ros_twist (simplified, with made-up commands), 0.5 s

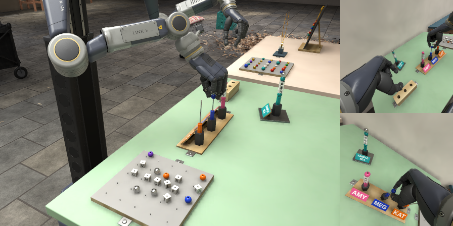R 523 -22 121, 0 14 -99, 100 2 0, 5, tips 15 31 124, 16 59 126, 6 43 73, -10 40 64, -21 39 58. L 451 302 205, 1 -41 -91, -93 33 -15, 18, tips 15 -23 124, 15 -71 126, 6 -43 74, -10 -40 66, -21 -39 59. Base. Camera 824 -792 487, -45 76 -47, 86 51 0

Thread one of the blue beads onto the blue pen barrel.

right_twist: {linear: {x: 0.001, y: -0.001, z: -0.074}, angular: {x: 0.00, y: 0.00, z: 0.00}}
right_gripper: {position: 0.002}
right_thumb: {thumb_x: 0.000, thumb_y: 0.000, thumb_z: 0.000}
right_index: {index_x: 0.000, index_y: 0.000, index_z: 0.000}
right_middle: {middle_x: 0.000, middle_y: 0.000, middle_z: 0.000}
right_ring: {ring_x: 0.000, ring_y: 0.000, ring_z: 0.000}
right_little: {little_x: 0.000, little_y: 0.000, little_z: 0.000}
left_twist: {linear: {x: 0.000, y: 0.000, z: 0.000}, angular: {x: 0.00, y: 0.00, z: 0.00}}
left_gripper: {position: 0.018}
left_thumb: {thumb_x: 0.000, thumb_y: 0.000, thumb_z: 0.000}
left_index: {index_x: 0.000, index_y: 0.000, index_z: 0.000}
left_middle: {middle_x: 0.000, middle_y: 0.000, middle_z: 0.000}
left_ring: {ring_x: 0.000, ring_y: 0.000, ring_z: 0.000}
left_little: {little_x: 0.000, little_y: 0.000, little_z: 0.000}
cmd_vel: {linear: {x: 0.000, y: 0.000}, angular: {z: 0.000}}
